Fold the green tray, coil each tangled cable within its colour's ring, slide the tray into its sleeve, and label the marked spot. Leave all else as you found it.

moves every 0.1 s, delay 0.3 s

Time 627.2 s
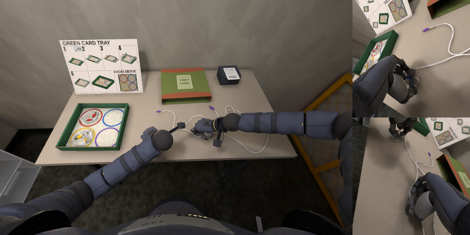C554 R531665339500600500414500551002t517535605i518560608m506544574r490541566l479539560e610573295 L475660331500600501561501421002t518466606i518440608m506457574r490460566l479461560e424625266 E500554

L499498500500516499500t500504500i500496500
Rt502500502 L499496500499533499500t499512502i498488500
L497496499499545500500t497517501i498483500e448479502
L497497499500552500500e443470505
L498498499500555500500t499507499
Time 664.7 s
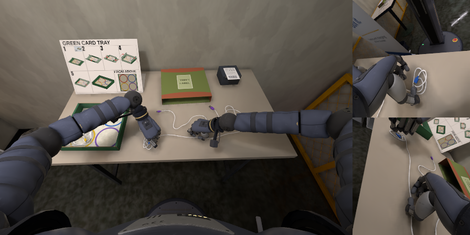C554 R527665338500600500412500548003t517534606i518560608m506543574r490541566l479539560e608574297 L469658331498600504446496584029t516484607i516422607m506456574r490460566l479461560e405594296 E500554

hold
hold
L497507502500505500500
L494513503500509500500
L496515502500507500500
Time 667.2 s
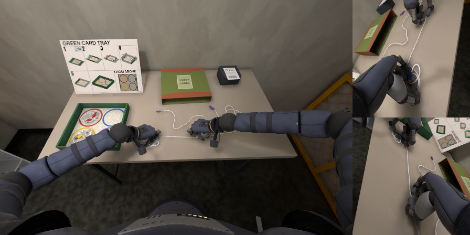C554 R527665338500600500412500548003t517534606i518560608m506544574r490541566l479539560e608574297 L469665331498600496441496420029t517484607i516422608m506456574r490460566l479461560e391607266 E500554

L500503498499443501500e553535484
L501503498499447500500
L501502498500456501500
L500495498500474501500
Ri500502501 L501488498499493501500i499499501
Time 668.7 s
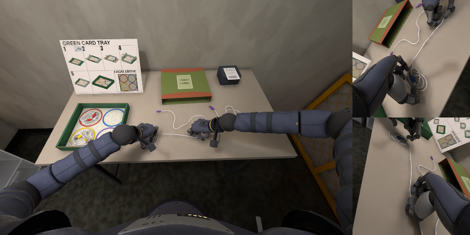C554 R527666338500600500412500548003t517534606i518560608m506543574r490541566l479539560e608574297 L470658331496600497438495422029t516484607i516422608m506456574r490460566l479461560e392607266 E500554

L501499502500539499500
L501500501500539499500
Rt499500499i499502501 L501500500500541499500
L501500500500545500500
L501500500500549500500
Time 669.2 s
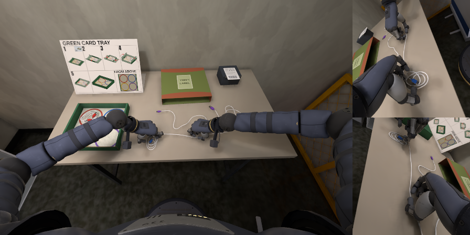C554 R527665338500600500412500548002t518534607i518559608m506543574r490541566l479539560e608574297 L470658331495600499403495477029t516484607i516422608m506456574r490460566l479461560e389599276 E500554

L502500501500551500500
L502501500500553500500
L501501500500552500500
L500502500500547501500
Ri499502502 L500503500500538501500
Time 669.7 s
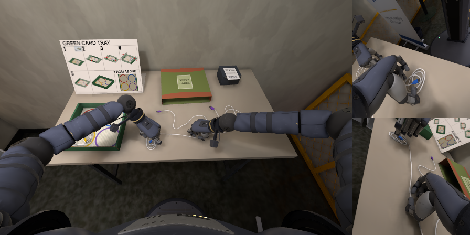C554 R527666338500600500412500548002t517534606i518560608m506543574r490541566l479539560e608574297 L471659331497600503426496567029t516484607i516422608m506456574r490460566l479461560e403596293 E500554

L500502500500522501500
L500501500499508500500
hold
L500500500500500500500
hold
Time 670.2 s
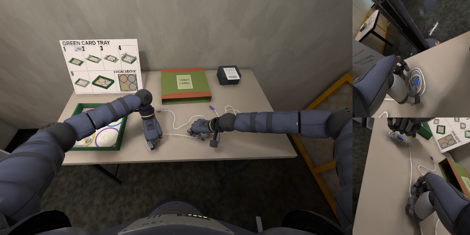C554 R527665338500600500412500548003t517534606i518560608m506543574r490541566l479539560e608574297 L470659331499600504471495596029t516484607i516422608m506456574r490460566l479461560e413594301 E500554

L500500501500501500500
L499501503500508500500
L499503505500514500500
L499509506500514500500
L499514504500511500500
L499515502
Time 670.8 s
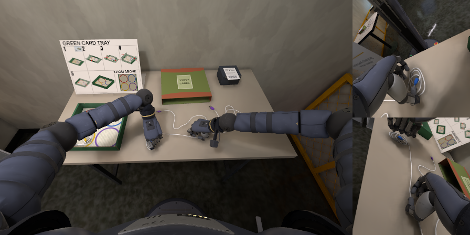C554 R527665338500600500412500548002t517534606i518560608m506543574r490541566l479539560e608574297 L470659332499600504479496598029t516484607i516422608m506456574r490460566l479461560e416594302 E500554

L500512501500499500500
L500507500500485500500e493502496
Ri499503502 L500503500501470500500
L499503500500457500500t500501500
L500503500500450500500
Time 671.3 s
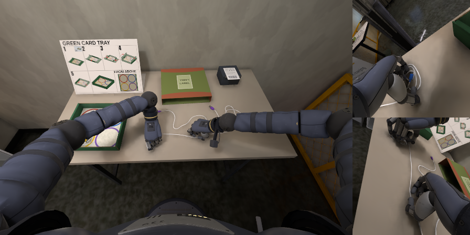C554 R527665338500600500412500548002t517534606i518560608m506543574r490541566l479539560e608574297 L470665333500600504491496600029t516484607i516422607m506456574r490460566l479461560e420595303 E500554

L500503500500448500500
L499503500500449500500e466506470
L498503500500452500500t502501500
Ri499502501 L498503499500455500500i499499501
L499503499500458500500
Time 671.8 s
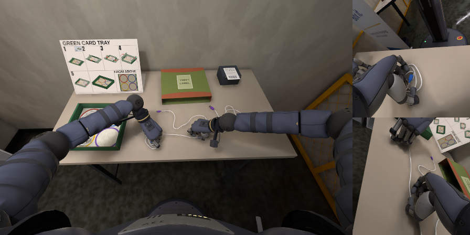C554 R527665338500600500412500548003t517534606i518560608m506543574r490541566l479539560e608574297 L470665333497600503421496561029t515484607i516423607m506456574r490460566l479461560e403599291 E500554

L499503500500461500500t502501500i499498501
L499503500500465500500t502501500
L499503500500467500500t502501500
L499503499500469500500i500499501
Ri499501502 L499503499500470500500i500499502
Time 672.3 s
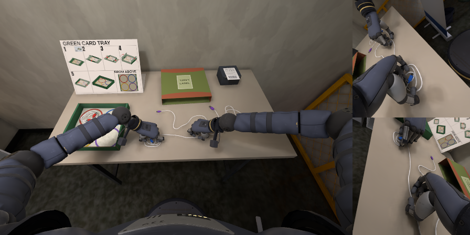C554 R527666339500600500412500548003t517534606i518560608m506543574r490541566l479539560e608574297 L470665333495600500400495496029t515484607i516423607m506456574r490460566l479461560e394600280 E500554

L499503499500470500500
L499503499500468500500
L499504499499466500500i499499501
L498504499499464501500
L498504499499459501500
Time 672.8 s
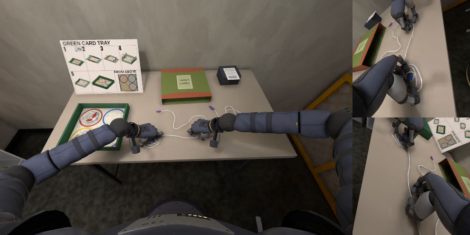C554 R527666339500600500412500548003t517534606i518560608m506543574r490541566l479539560e608574297 L470665332497600498420496440030t517484607i517422608m506456574r490460566l479461560e391606269 E500554

L498504499500455501500
L498504498500450501500i498499501
L499504498499448501500e549531485
L500503497499451500500e549525492
L499502498499459501500
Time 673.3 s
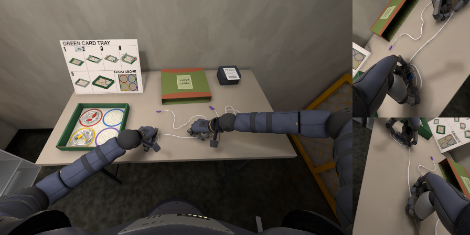C554 R527666339500600500412500548003t517534606i518560608m506543574r490541566l479539560e608574297 L470665332499600496471496404030t517484607i516422608m506456574r490460566l479461560e400617259 E500554

L499495498499476501500t499500500
L500487498499495501500i499500501
L499484500500521500500i500501500
Ri499502501 L499487502500542500500i500501499
L498493502500553500500e443471512
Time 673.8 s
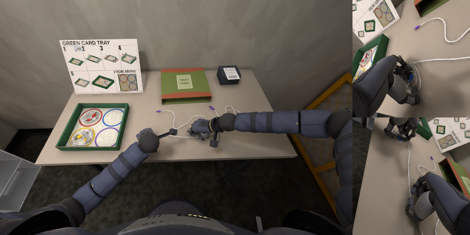C554 R527665338500600500412500548003t517534606i518560608m506543574r490541566l479539560e608574297 L470663330502600496543496410030t517484607i516421609m506456574r490460566l479461560e421627255 E500554

L499497502500556500500e444464518
L500498502500556499500
L500499501499554499500
Rt501500501 L500499501499549499500
L500499502500545498500
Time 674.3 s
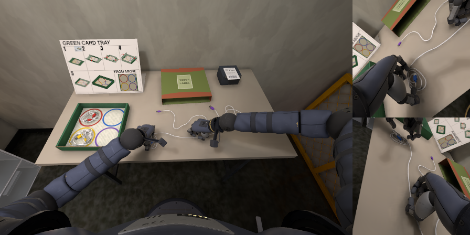C554 R527665338500600500412500548003t517534606i518560608m506543574r490541566l479539560e608574297 L470659331498600496473495404030t516484607i516422608m506456574r490460566l479461560e401617260 E500554

L500499502500543498500
L500499501500542499500
L501500501500544500500
L502500501499547500500
L502500501499551499500
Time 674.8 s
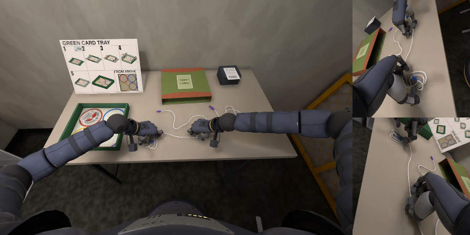C554 R527665338500600500412500548003t518534607i518560608m506543574r490541566l479539560e608574297 L470659331495600499406495467030t516484607i516422608m506456574r490460566l479461560e390600276 E500554

L501500500500554499500
L501500499500557500500
Rt499500500 L501501500500556500500
L501502500500550500500
Ri499502502 L500503500500542501500
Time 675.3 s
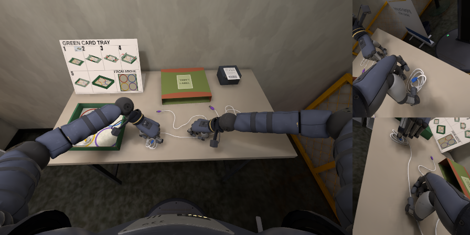C554 R527665338500600500412500548003t518534607i518560608m506543574r490541566l479539560e608574297 L471659331497600503416496554030t516484607i516422608m506456574r490460566l479461560e403597292 E500554

L500502500500525501500
hold
L499501500500501500500
hold
hold
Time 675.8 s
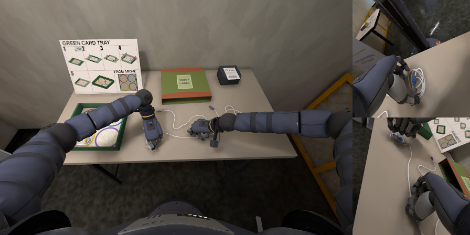C554 R527665338500600500412500548002t517534606i518560608m506543574r490541566l479539560e608574297 L471659331499600504471496596030t516484607i516422608m506457574r490460566l479461560e414595301 E500554

L501505507500504500500
L502510512500509500500
L503514510500507500500
L501515504500500500500
L499510500500484500500
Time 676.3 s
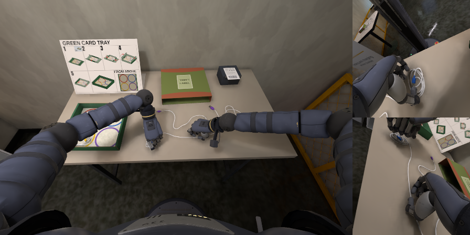C554 R527665338500600500412500548002t517534606i518560608m506543574r490541566l479539560e608574297 L471660332499600504474496596030t516484607i516422608m506456574r490460566l479461560e416595301 E500554

L499504499501469500500
L499504499501456500500
L500504500500449500500e465508474
L499504500500448500500t501500500
L499504499500449500500t502500500i499498502
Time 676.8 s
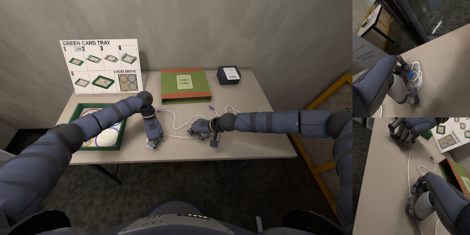C554 R527665339500600500412500548003t517534606i518560608m506543574r490541566l479539560e608574297 L471665334498600504459496591029t515484607i516423606m506456574r490460566l479461560e416597300 E500554

R498502500 L499504499500452500500i499497502
R496502501 L499504499500456500500
R494502501500499500500 L498504500500460501500
R494502501 L498504500500462501500t502501500i498496503
R494502501500499500500 L498504500501465500500
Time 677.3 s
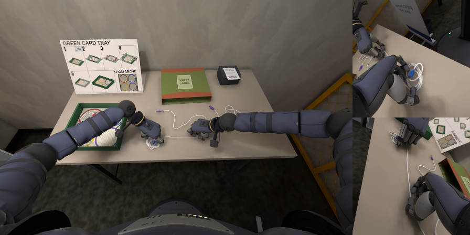C554 R527665339500600500412500548003t517534606i518560608m506543574r490541566l479539560e608574297 L471665334496600500402496519028t515484607i517424606m506456574r490460566l479461560e397601283 E500554

R494502501 L498504500501467500500
R493502501 L497504501500468501500i497496503
R493502501499499500500 L497504501499467501500
R493502501 L497504501499466501500
R493502501500499500500t501500500 L496505500500464501500t499500500
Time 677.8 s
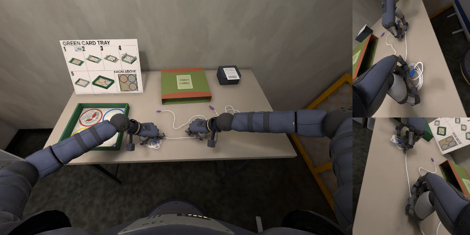C554 R524665339500600500412499547002t517534606i518560608m506543574r490541566l479539560e606575299 L471665333497600499410497457029t517484607i516423607m506456574r490460566l479461560e391604272 E500554

R492502501 L496505499499460501500
R492502501500499499500 L496505499499456501500
R493502501 L496505499499450502500
R494502501500499500500 L495505498499447502500
L495505497498450501500i499499501
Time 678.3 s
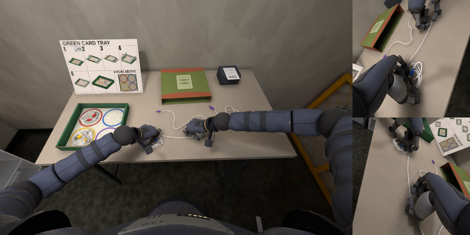C554 R521665339499600500411499546002t517534606i518560608m506543574r490541566l479539560e604576300 L471665332499600497447497415030t517484607i516421608m506456574r490460566l479461560e396612263 E500554

R497502500 L496503497498458501500
R498502500 L497496497499475501500
L498489497499494501500e505500504
L498485500499519500500i499501500e477490508
Ri499503501 L498487502499539500500i500502499e456480511
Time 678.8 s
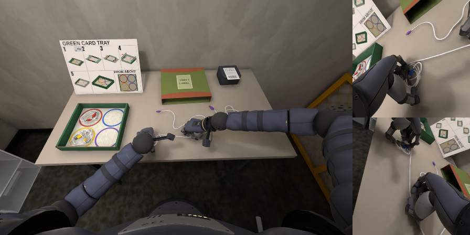C554 R519665339499600501411499545002t518534606i518560608m506543574r490541566l479539560e602576300 L471664331502600497532496405030t516484607i516421608m506456574r490460566l479461560e420628252 E500554

L499492503500551500500e446472514
L500496502500555500500
L500498501500554499500i500501499
L500499501500551499500
L500499501500547499500
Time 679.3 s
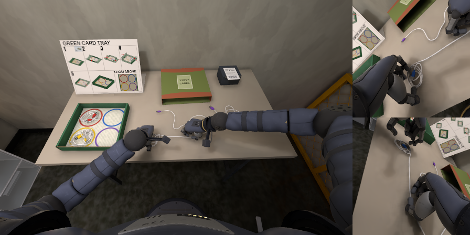C554 R519666339500600500411499545003t518534606i518560608m506543574r490541566l479539560e603576300 L470659331498600496477495403030t516484607i516422608m506457574r490460566l479461560e401617259 E500554

L500499501499544498500
Rt499500500 L500499501499542498500
L501499502500542499500
L501499501500544499500
Ri499502502 L502500501500547499500
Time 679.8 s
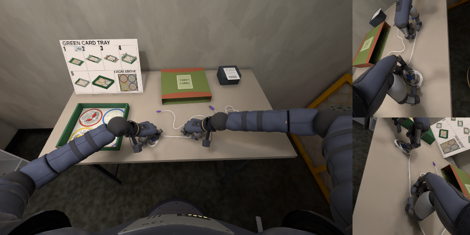C554 R519665339500600500411499545003t518534606i518560608m506543574r490541566l479539560e603576300 L470659331495600498411495455029t516484607i516422607m506457574r490460566l479461560e390602273 E500554

L501500500500550500500
L501500500500554500500
L501500500500556500500
Ri499502502 L501501500500555500500
L501502500500549500500
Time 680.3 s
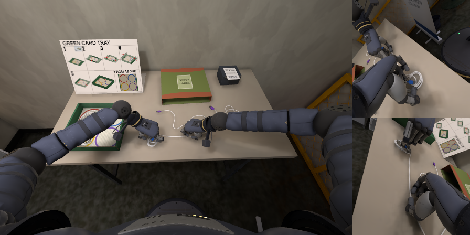C554 R519665339500600500411499545003t517534606i518560608m506543574r490541566l479539560e603576300 L471659331496600502408495538029t516484607i516422607m506456574r490460566l479461560e400599288 E500554

L500503500500540501500
L500502500500524501500
hold
Rt501500500
hold
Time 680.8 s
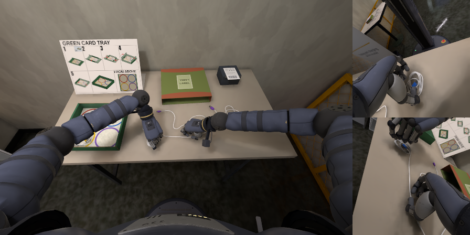C554 R519665339499600500411499545003t517534606i518560608m506543574r490541566l479539560e603576300 L471660331499600504469495595029t516484607i516422607m506456574r490460566l479461560e414596300 E500554

Ri499501502 L500501501500501500500
L501501505500507500500
L502502509500513500500
L502507509500514500500
L502512508500511500500
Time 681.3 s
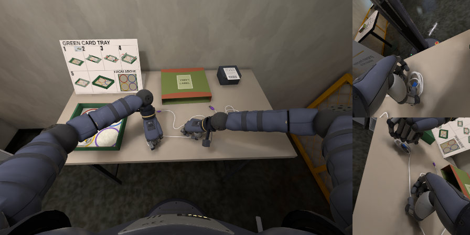C554 R519665339500600500411499545003t518534606i518560608m506543574r490541566l479539560e603576300 L471660331499600504474496596029t516484607i516422607m506456574r490460566l479461560e416595301 E500554

Ri500502501 L501514504500507500500
L500512502500500500500
L499507500500484500500
Ri499502501 L499506499500467501500
L499506499501454500500i499499502e471511481
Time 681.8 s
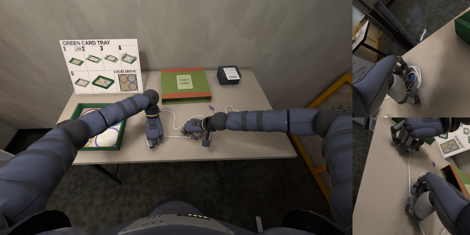C554 R519665339499600500411499545002t518534606i518560608m506543574r490541566l479539560e603576300 L472664335500600504492496600029t516484607i516422607m506457574r490460566l479461560e423595304 E500554

Ri499501501 L500506499501447500500e464511474
R499502500 L499505499501445500500i498497503
L500505499500447500500i498496504
R498502500 L500505500500450500500
R498502500 L500505500501452500500t501500500i497495504
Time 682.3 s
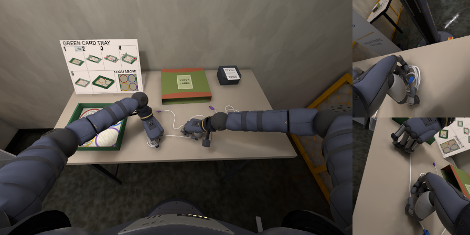C554 R519665339500600501411499545003t518534606i518560608m506543574r490541566l479539560e603576300 L471665335497600503438496578028t515484607i517425605m506457574r490460566l479461560e412599297 E500554

R497502500 L499505500501456500500i497494504
L498505501501459501500t501500500i496493504
R498502501 L498506502500462501500i497493504
R498502502 L498506502500465501500i497492504
R497502502 L497506501500466501500
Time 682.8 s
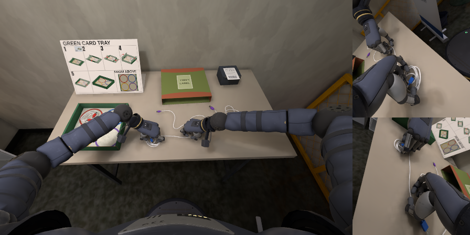C554 R518665339500600501411499545003t518534606i518560608m506543574r490541566l479539560e602577301 L471665333497600500400497503028t516484607i517425606m506456574r490460566l479461560e397603281 E500554

R497502502 L496506501500466502500t499500500i497492503
R497502501 L496506501499465502500
R497502501 L496506501499463502500
R496502501 L496507501499459502500i497495502
L495507500499454502500i497496502
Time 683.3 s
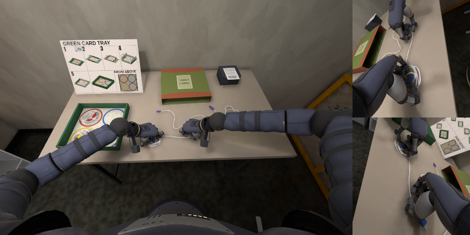C554 R517666339500600500411499545002t518534606i518560608m506543574r490541566l479539560e601577301 L471664332498600498420497440030t516484607i516421608m506456574r490460566l479461560e393608267 E500554

R497502501 L494507499498448501500t501500500i497497502
L494507498498445501500
L494507498498449502500i498499502e551526486
L495505497498457502500e545518493
L496498497498473501500t500501500i498500501
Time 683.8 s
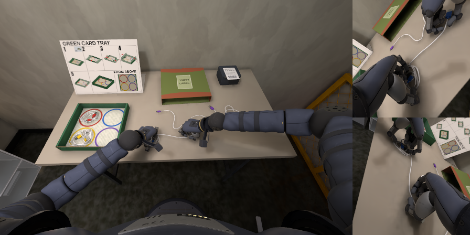C554 R516666339500600501411499545002t518534606i518559608m506543574r490541566l479539560e601578301 L471664332501600497477498403031t515484607i515419608m506456574r490460566l479461560e404620256 E500554

L497491497498493501500i498501501
Rt499500500 L497487500498518500500
Ri499503502 L498487502499539500500i500503499
L498492502500550500500i501503498e445473515
Ri499504502 L499496502500554500500
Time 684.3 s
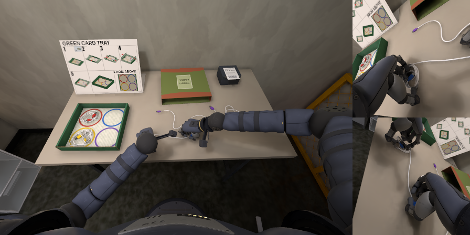C554 R516665338500600500411499545002t518534606i518559607m506543574r490541566l479539560e601578301 L471663330501600497533497406031t516484607i515419610m506456574r490460566l479461560e421628251 E500554

L499498502499554499500
L500499501499552499500
L500499501500548499500
L500499501500544499500
L500500501499542499500
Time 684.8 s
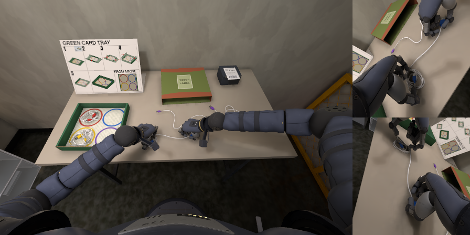C554 R516665339500600500411500545002t517534606i518560607m506543574r490541566l479539560e601578301 L470659331497600496450495413030t516484607i516422608m506456574r490460566l479461560e398614261 E500554

L501500501499542499500
L501500501499544499500
L501500501500547499500
L501500500500551499500
L501500500500554499500
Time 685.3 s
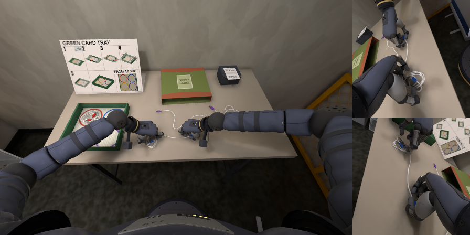C554 R516665338500600500411500545002t517534606i518560607m506543574r490541566l479539560e601578301 L470659331495600499403494477030t516484607i516422608m506456574r490460566l479461560e392602275 E500554

L501500500500555500500
Ri499503503 L501501500500554500500
L501502500500549501500
L501503500500540501500
L500502500500524501500
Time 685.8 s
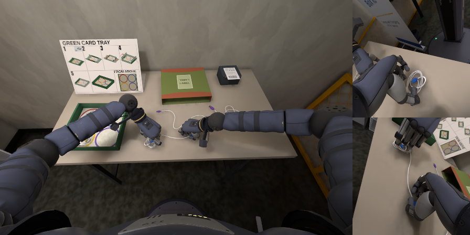C554 R516665338500600500411500545002t517534606i518560607m506543574r490541566l479539560e601578301 L471659331497600504431496572030t516484607i516422608m506456574r490460566l479461560e408598294 E500554

hold
L499501500500501500500
hold
R500501500t501498500i499506502 L500498501499498500500t500497500i500504500
R500494500499499500500e499491504 L497485502498492499500t501488500i501512500
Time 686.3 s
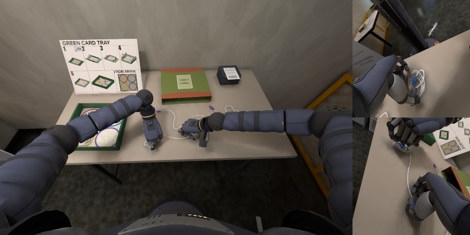C554 R516665338500600500411499545002t517534606i518560608m506543574r490541566l479539560e601578301 L471660331499600505472495596030t516484607i516422608m506456574r490460566l479461560e415596300 E500554

R499487501500497500500i499506502 L491471502497482499500i501512500
R498487500500490500500t500499500i500501500 L478466503497467499500t501490499i501511500
R498493499500484499500i501498498 L465469504498454499500i501505500
R498496501500482499500i501497498 L455476505500447499500t500497500i500503500
R499499500500481500500 L449483505500444499500t500501500e440485450
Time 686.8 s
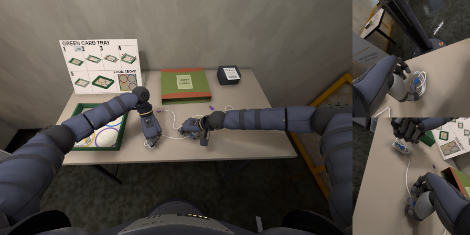C554 R516663338499600500410500543007t518533606i517565610m506543574r490541566l479539560e601575301 L469654331499600502460498592016t517475607i517432608m506457574r490460566l479461560e411595298 E500554

R499500499500477500500 L447488504500444499500t500503499i501504498m500500499r500500498l500500499
R500500498500472500500i500499500 L448490503500444500500t501500500i500501500m500500501r499500500l500501500
R498499499500465501500 L450492503500444500500t500499500i500501500m500500501l501500500
R497500499500459501500 L451493504500445500500t500496499i500502499m500500498r500499498l500500498
R497501499500453500500e465510513 L455494503500449500500t500499500i500500499m499500500r500499500l500499500
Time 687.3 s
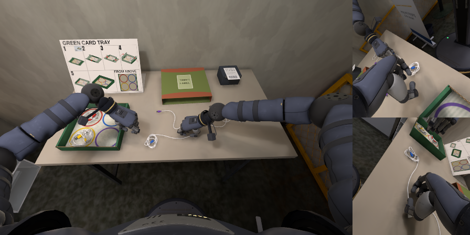C554 R516661338501600500401501511006t518532606i518563608m506543574r490541566l479539560e599572305 L446642334500600500402500521009t517471606i518438608m506457574r490460566l479461560e382588276 E500554

R497501499500449500500 L461496503500454500500t500498500i500499500m500500501r500500501l500500501
R497500499500447500500e450501517 L467497502500459499500
R498500498500447499500 L471498501501464499500
R499499499501453499500 L476498501500470500500
R499500498501461499500e463496507 L482499501500476500500
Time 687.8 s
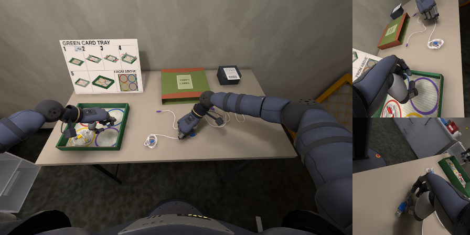C554 R514661338499600500427499431006t518532606i518562608m506543574r490541566l479539560e579580311 L420638336499600500432499427005t517469606i518439607m506457574r490460566l478461560e365569251 E500554

R500500500500477499500 L490500501500486500500
hold
L500500500500499500500
hold
hold
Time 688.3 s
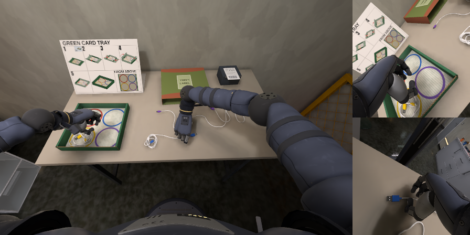C554 R513661337500600499485499401006t518532606i518562608m506543574r490541566l479539560e563579314 L410638336500600500468500405005t517468606i518439607m507457575r490460566l479461560e363564248 E500554

hold
hold
L500500499
hold
hold
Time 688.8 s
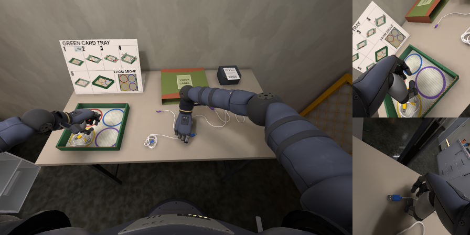C554 R513661337500600499484500401006t518532606i518562608m506543574r490541566l479539560e563579314 L410637336500600500468500405005t517468606i518439607m507457575r490460566l479461560e363564248 E500554

hold
R501501500500489500500
R502503501500479500500
R502506501500475500500
R502510501500476500500
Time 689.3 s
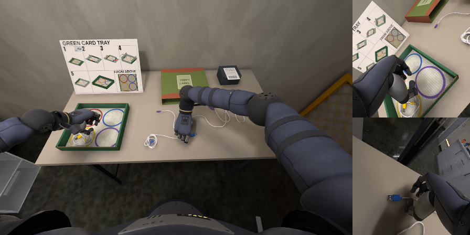C554 R513661337500600500490500401006t518532606i518562608m506543574r490541566l479539560e562579314 L410637336500600500468500405005t517468606i518439607m507457575r490460566l479461560e363564248 E500554

R501511501501484500500
R501510500
R501506500500499500500
R501503500
hold
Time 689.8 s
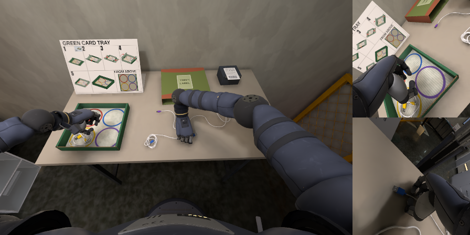C554 R514665338500600500522500403006t518532606i518562608m506543574r490541566l479539560e554581314 L410638336500600500468500405005t517468606i518439607m507457575r490460566l479461560e363564248 E500554

hold
Rt500504500i500496501
hold
hold
Rt500502500i501496500
Ri501496500
